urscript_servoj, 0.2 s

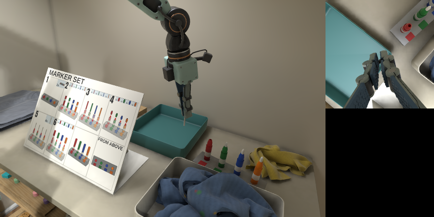R joints -2 42 -40 90 35 45 -12, 574 -275 190, 20 -15 -97, -61 -79 -1, 6. Torso joints 394. Base. Camera -10 -490 494, 80 41 -44, 49 -87 6
servoj([-0.0302, 0.7399, -0.7036, 1.5775, 0.6047, 0.7800, -0.2137])
rq_move(244)
set_torso([0.394])
set_base([0.000, 0.000, 0.0000])

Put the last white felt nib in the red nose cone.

servoj([0.1119, 0.7802, -0.6574, 1.4816, 0.6136, 0.8187, -0.3207])
rq_move(243)
